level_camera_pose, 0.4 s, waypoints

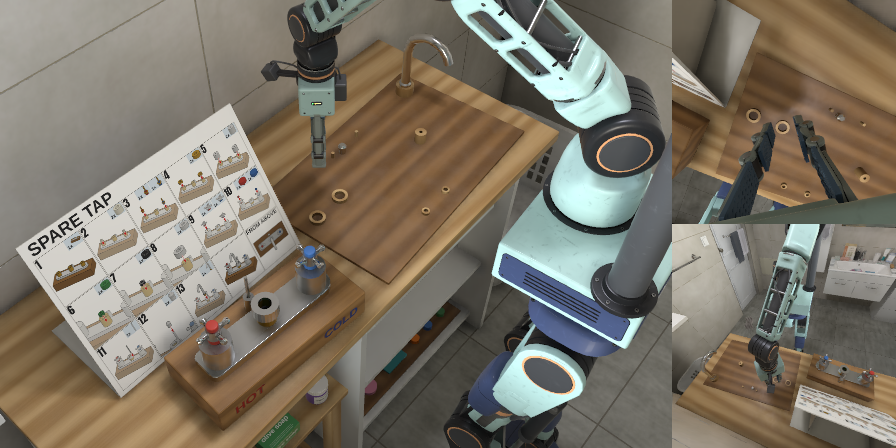R -40 1000 1025, 0 100 -1, -2 1 100, 32. Base. Camera 1126, -1 76 65, 100 1 0
R490750506500600499498501600032 B500500500

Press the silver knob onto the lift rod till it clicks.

R501760534499600500475500597032
